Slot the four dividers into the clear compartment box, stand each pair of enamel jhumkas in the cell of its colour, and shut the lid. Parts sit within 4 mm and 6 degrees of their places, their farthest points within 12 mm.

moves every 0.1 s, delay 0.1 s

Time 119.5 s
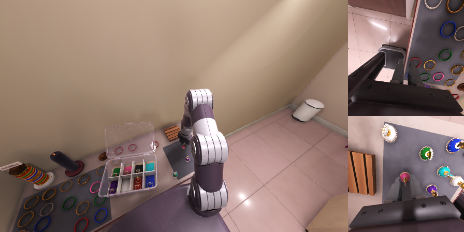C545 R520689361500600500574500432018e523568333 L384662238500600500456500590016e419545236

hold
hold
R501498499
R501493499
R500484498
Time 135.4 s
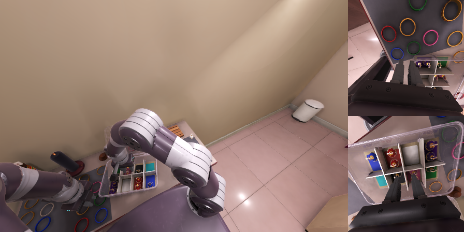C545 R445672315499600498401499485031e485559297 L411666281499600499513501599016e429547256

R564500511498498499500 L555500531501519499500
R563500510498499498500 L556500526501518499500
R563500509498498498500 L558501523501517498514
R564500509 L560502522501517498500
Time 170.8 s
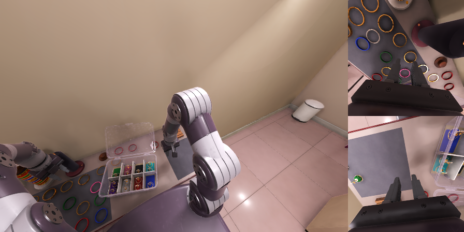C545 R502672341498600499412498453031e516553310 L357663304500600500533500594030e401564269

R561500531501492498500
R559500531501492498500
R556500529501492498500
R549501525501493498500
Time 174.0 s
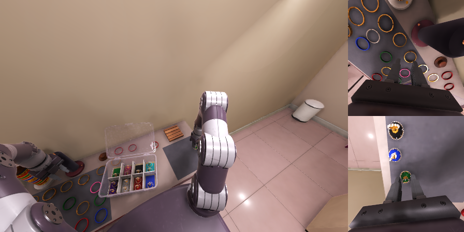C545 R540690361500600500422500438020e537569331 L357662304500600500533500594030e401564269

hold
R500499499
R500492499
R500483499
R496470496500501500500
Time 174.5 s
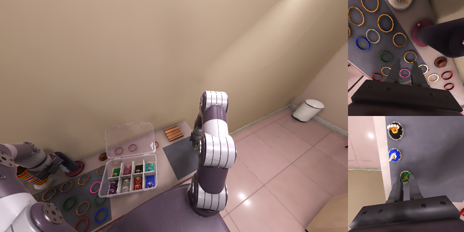C545 R540688361500600500422500438020e536566328 L357662304500600500533500594030e401564269

R488460491499502500500
R473460482499503500500
R459466473500505500500
R449477468500506500500
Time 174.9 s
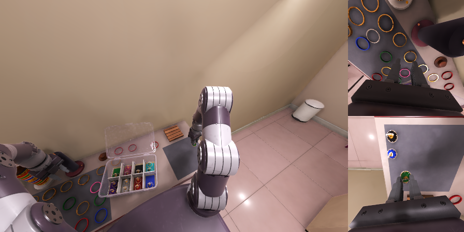C545 R532672356501600501419501441020e529554315 L357662304500600500533500594030e400564269

R444487465499507501500
R442494464499507502500e473490482 Le500501500
R442498465499507502500e473494485
R440499467499507501500
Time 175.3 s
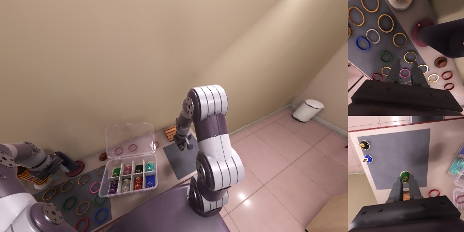C545 R507667341502600501414502449020e517549306 L357663304500600500533500594030e401564269

R438499469499507502500
R436499472499508502500
R437500476499508502500
R435500481499508502500
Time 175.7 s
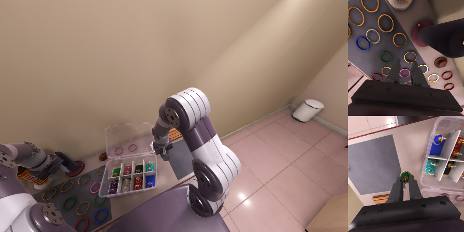C545 R480667329502600501408502460020e503551301 L357663304500600500533500594030e401564269

R434499484499508502500
R432499488499508501500
R433499491500507501500
R434499494500507502500
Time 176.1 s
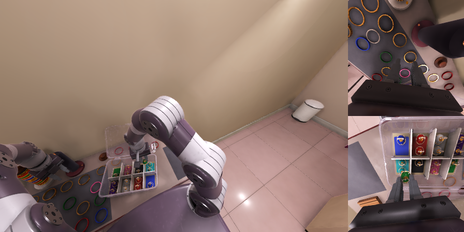C545 R451667324503600500404503471020e487558299 L357663304500600500533500594030e401564269

R437499496500507502500
R445499497500507501500
R454499497500506501500
R463500497500504502500
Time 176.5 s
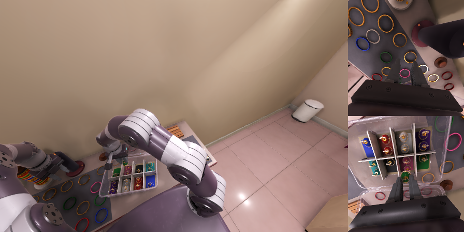C545 R425667322503600500402503481020e474569299 L357663304500600500533500594030e402564269

R472500498500503502500
R481499499500502501500
R489499500
R495500500
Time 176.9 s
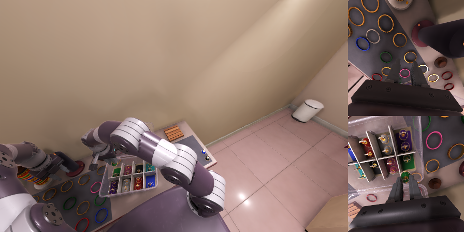C545 R414667322502600500401502485020e469574299 L358663304500600500533500594030e402564269

R499499499
R501499499500501500500
hold
hold
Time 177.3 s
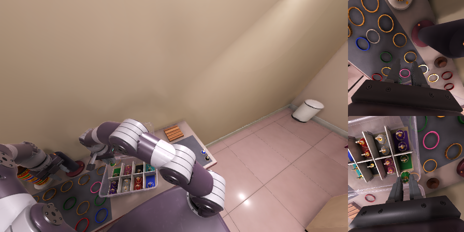C545 R413667322502600500401502486020e469575299 L357663304500600500533500594030e401564269

hold
hold
R502499500
R503499500
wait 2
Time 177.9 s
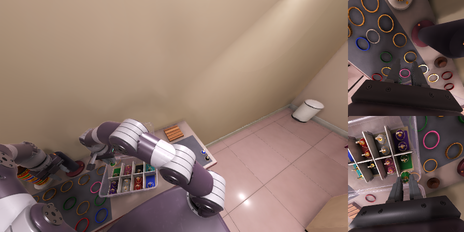C545 R413667322502600500401501486020e469575299 L357663304500600500533500594030e401564269

hold
R501506499
R501514500500500501500
R502524500
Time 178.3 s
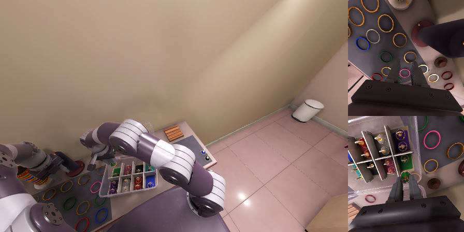C545 R413670322501600500401501486020e468576300 L357663304500600500533500594030e401564269

R502531500
R501531500501500501500
R501528500
R501521500
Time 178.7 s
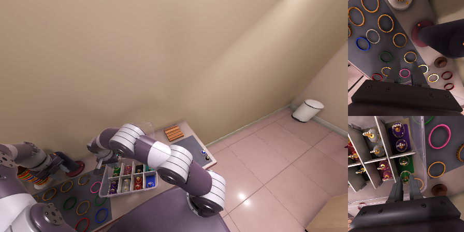C545 R414684322501600500401501486020e465584301 L357663304500600500533500594030e402564269

R501515500500500501500
R501510500
R502506499
R502502499
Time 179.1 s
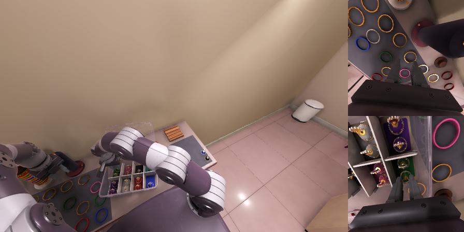C545 R413689322500600500401500486020e464587302 L358663304500600500533500594030e402564269

R501500499500500500511
hold
hold
hold
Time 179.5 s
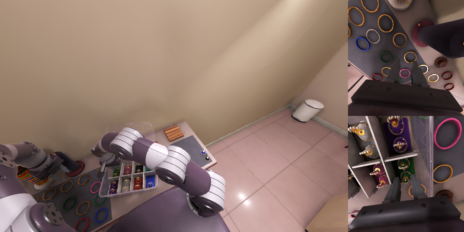C545 R413690322500600500401500486031e463587302 L357663304500600500533500594030e402564269

R502497500
R502492500
R502484500
R504471500500499500500
R508460501500498500500
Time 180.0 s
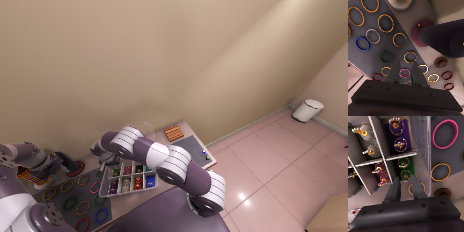C545 R414685322500600500401500486031e466582301 L358663304500600500533500594030e402564269

R521460503500495500500
R534467506500492500500
R547481509500488500500
R557492512500485499500
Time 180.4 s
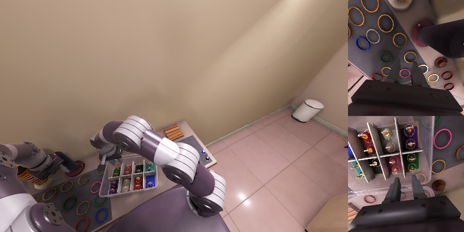C545 R424670325499600500403499476031e477567301 L358663304500600500533500594030e402564269

R562498513500484499500
R563500513500484499500
R563500513500484499500
R564500513500484499500
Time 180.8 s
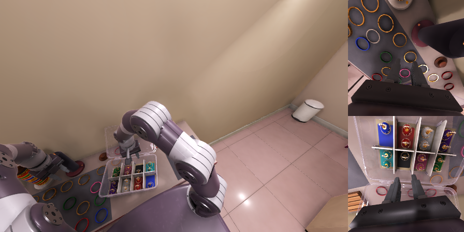C545 R451669330499600500411499454031e492558303 L357663304500600500533500594030e401564269

R564500512500484499500
R565500513501484499500
R564500513501484499500
R564500513501483498500
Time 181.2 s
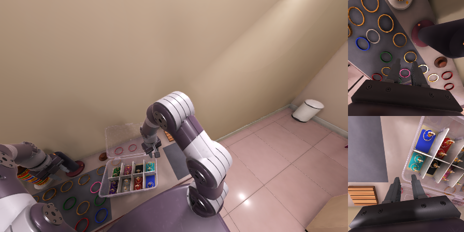C545 R478669336498600500425499434031e506553305 L357663304500600500533500594030e401564269

R563500512500484498500
R564499513500484499500
R564500513501484499500
R565500513501483498500
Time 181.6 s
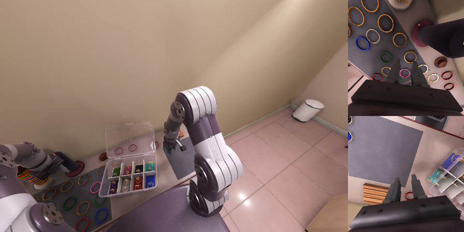C545 R505669341498600499444498417031e520551308 L357663304500600500533500594030e401564269

R563500512501484498500
R563500512501484498500
R561500512501485498500
R559501512500485498500
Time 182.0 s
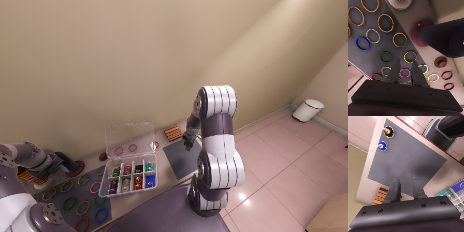C545 R531669346498600500465499406031e533551310 L357663304500600500533500594030e401564269

R550508509500487498500
R539515507501490498500
R526519505501493499500
R515521503500496499500
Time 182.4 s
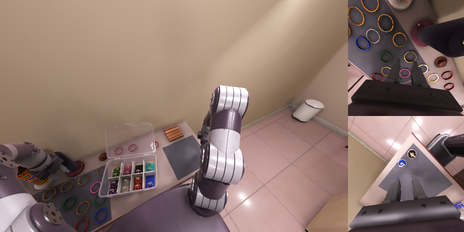C545 R551673350498600500482500402031e542556316 L357663304500600500533500594030e400564269

R508516501
R503510500
hold
R500500499
